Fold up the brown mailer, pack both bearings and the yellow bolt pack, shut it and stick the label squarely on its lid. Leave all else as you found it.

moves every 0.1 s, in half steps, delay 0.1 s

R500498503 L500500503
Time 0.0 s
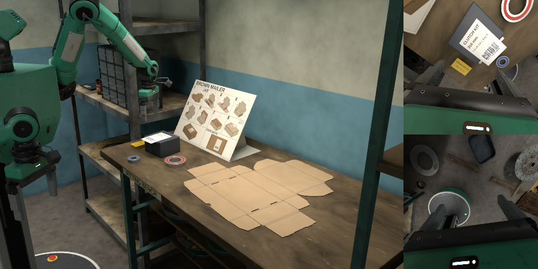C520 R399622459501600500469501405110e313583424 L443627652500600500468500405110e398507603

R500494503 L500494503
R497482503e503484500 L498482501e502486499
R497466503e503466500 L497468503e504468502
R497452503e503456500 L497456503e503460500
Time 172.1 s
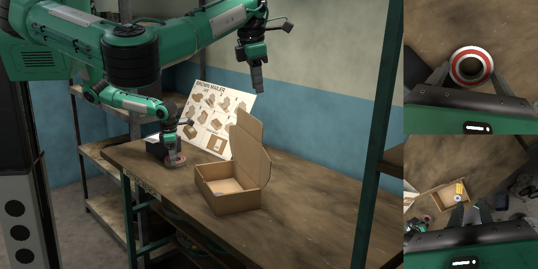C520 R539559501516598509508508401031e469525427 L471658616511599500504500400087e384597660

L496436501500500500500
L498456501
L500482500
hold
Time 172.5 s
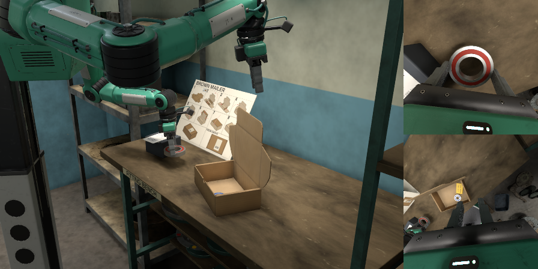C520 R539558501516598509508508401031e469525427 L471651616511599500504500400087e384596662

hold
L511480482
L526462462
L540448445500496500500
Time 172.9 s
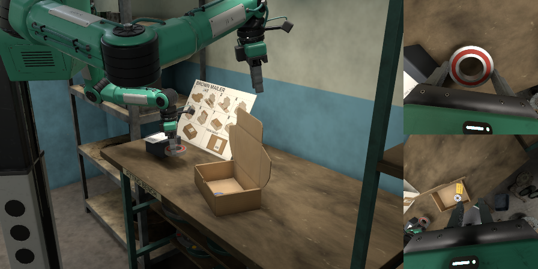C520 R539558501516598509508508401031e469525427 L474647613511599501504500400087e388597659

L551440433500492500500
L556438427500492500500
L557440425500492497500
L559442427500492497500
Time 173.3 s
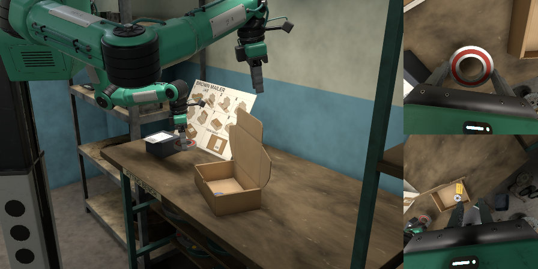C520 R540559501516598509508508401031e469525427 L486635597510599501510500401087e404601646

L560444425499492498500
L563456423500492500500
L566468420500490500500e586484425
L569480418499490498500
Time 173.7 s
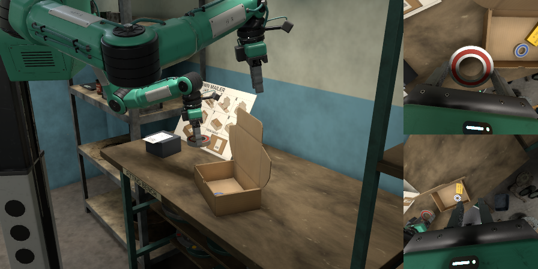C520 R539559501516598509508508401031e469525427 L500627580510599502517501401087e422599629

L571494419499492498500
L569512423499492498500
L565530432499492498500
L550560450500492497500
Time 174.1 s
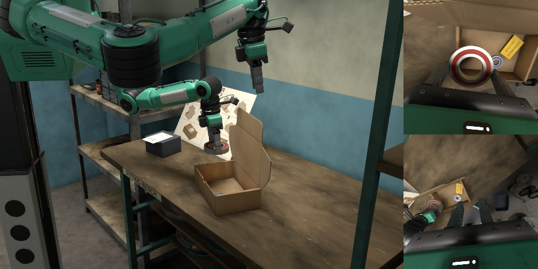C520 R539559500516598509508508401031e469525427 L516630563510600503523500403087e435594613

L532584473500492497500
L515594493499492498500
L504590502499494498500
L497574505499496498500
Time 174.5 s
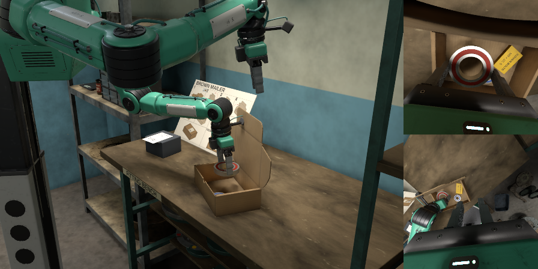C520 R539559501516598509508508401031e469525427 L521649559510599504529501404087e436592606

L497558505
L495544504
L495534504
L497522503
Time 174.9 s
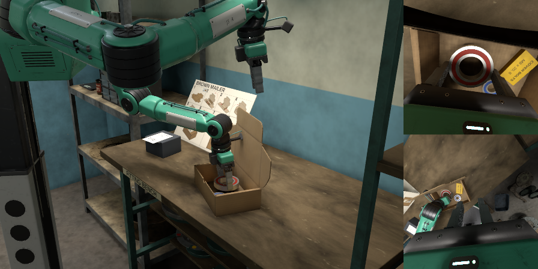C520 R539559501516598509508508401031e469525427 L521661559510599503530500404087e436592605

L497512503500500500515
hold
L497500503
hold
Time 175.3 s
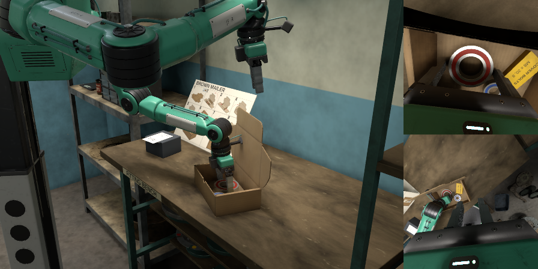C520 R539559501516598509508508401031e469525427 L521663559510599504530500404102e436592604

hold
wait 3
L495496504
hold
hold
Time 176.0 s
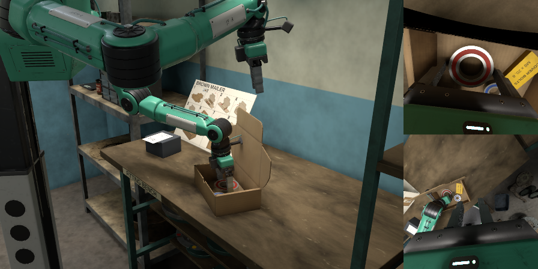C520 R539559501516598509508508401031e469525427 L521663559510599503530500404102e436592604

hold
R501510504502478499500 L498472501496518495500
R504526505503458495500 L496442501495536491500e497506542
R506536508503450495500 L494418502495544491500
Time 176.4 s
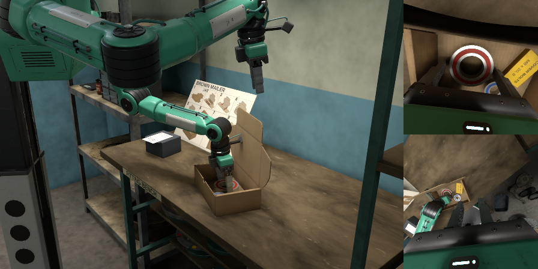C520 R540561501516598512519509402031e468526426 L521658559513599501521498402102e435593609

R509542511503450495500 L493402501495544491500
R516548515505450493500 L485390497496542485500
R520550517505450493520 L474388491499540480500
R522548520503450495500 L460390484502538477500
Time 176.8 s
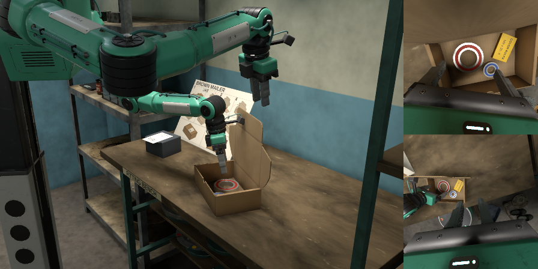C520 R543571503514597521554510417031e468531428 L519637558521597493488495401102e433595620

R525544523503450495500 L449392480504538473460
R526544525503450495500 L445396478506538474460
R525544523503450495500 L445396478506538476461
R524546522503448495500 L463390484506540482500e533478527
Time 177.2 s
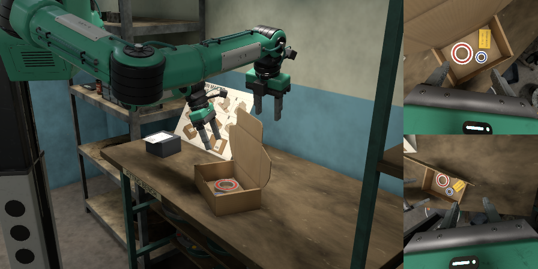C520 R549581508508596528582510443051e472536435 L509614554537592488460504408066e431595627

R518550519503446495500 L485388494505542488500
R513552515503448495500 L515390506505546496500
R508554512503448495500e518516537 L538392517503548503500
R502554509503446495500e515516537 L555398524498550510500
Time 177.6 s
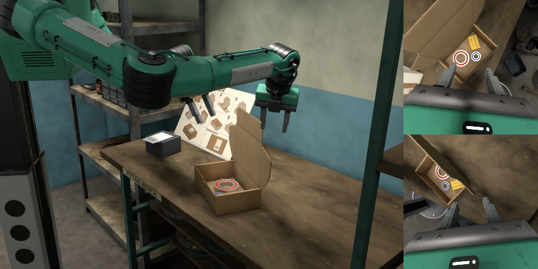C520 R554593511499595532598508480051e476540443 L508590553538590478433510426060e445585632

R500554506503446495500e515518540 L564410529495550512500
R495548504503448495500e515516540 L576450538493550511500
R494540502502452496500 L583494545492548509500
R494530502500468497500 L573530546494536508500
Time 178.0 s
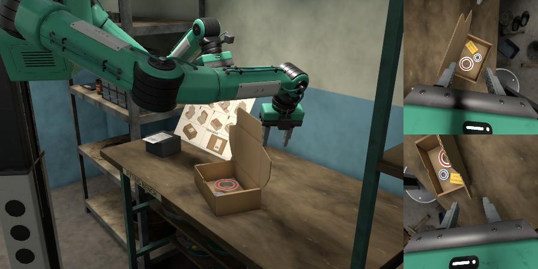C520 R554605512489594533598504520051e478543450 L524576559519591464410501457060e458572637

R495520504 L555548537495522504500
R496510501 L538544526
L525532518500502500500
L511516509
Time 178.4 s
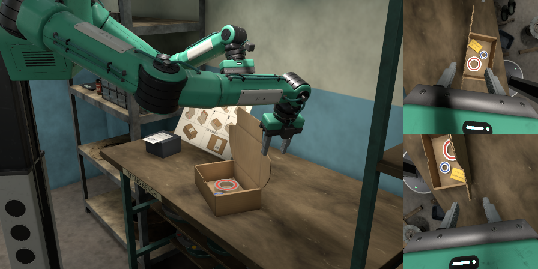C520 R554609512487594532595504529051e478544451 L536585567510591459404497471060e459570638

hold
hold
hold
Le508490509
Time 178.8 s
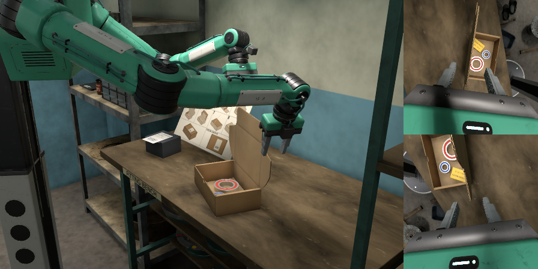C520 R554609512487594532596503529051e478544451 L537586567509591459404497471060e459570638

Le516470534
Le521450550
Le523442552
L497500503e523438546
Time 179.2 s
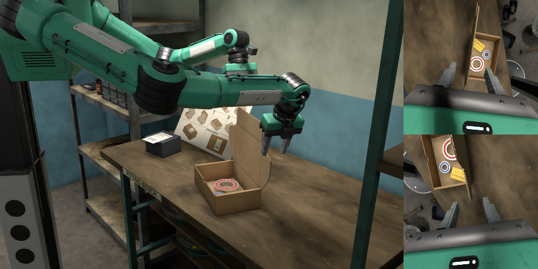C520 R554609512487594531596503529051e478544451 L537586567510591459404497471060e463561648

L497500503e522436542
Le523432536
L497498503e520434530
Le521432524
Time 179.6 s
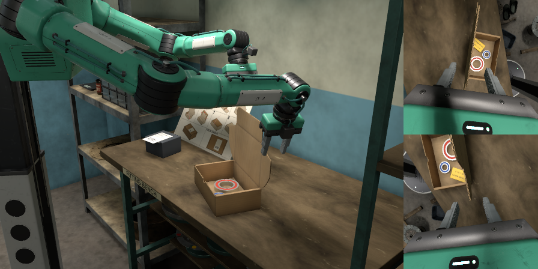C520 R554609512487594531596503529051e478544451 L537586567510591459404497471060e467547657

L497498503e520432517
Le513452510
hold
hold
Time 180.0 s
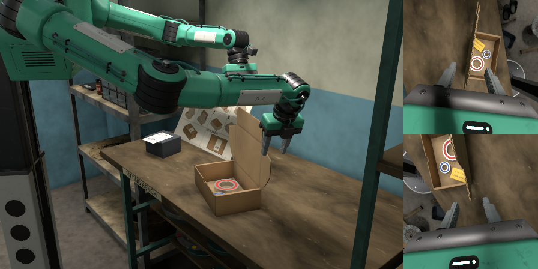C520 R554609512487594531596503529051e478544451 L537586567510591459404497471060e470537660

hold
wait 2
R498496501e496522517
Re494540526
Re491546529
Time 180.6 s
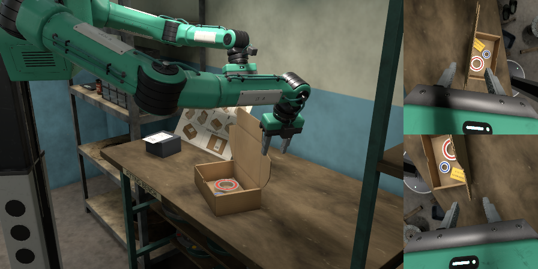C520 R554609512487594532596503529051e477549453 L537586567510591459404497471060e470537660

Re490544532 L497498503
Re490542535
Re493538538
R497498503e492536541
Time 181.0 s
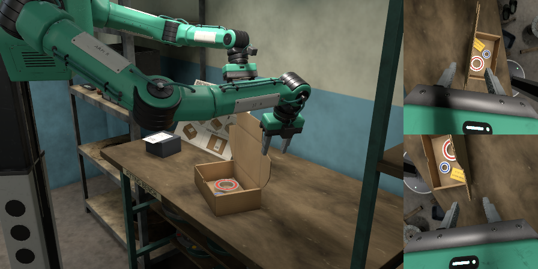C520 R554609512487594532596504529051e474558458 L537586567510591459404497471060e470537660

Re492534543
Re493532545
Re497522537
hold
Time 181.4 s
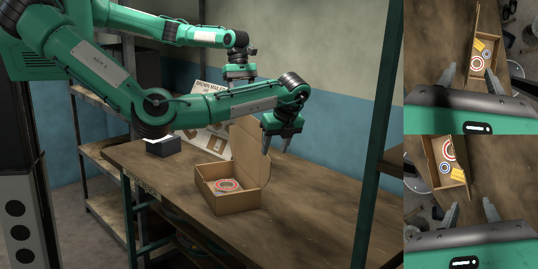C520 R554609512487594532596504529051e472566465 L537586567510591459404497471060e470537660

hold
L497502497
L501524489500500497500
L502544480502500496500
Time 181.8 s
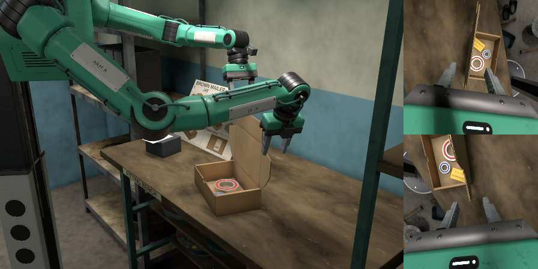C520 R554609513487594532596504529051e472566466 L537587567510590459404497471060e470538659

L502544480502500496500
L501532483502500496460
L499518493500500497460
L499502498500500497460e503496495
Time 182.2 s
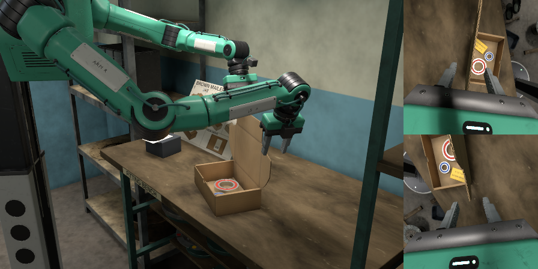C520 R554609512487594532596504529051e472566466 L538596563512591460404500471037e470542656

L497496503500500497474
L496496501500500500500
hold
L498500501500500497500
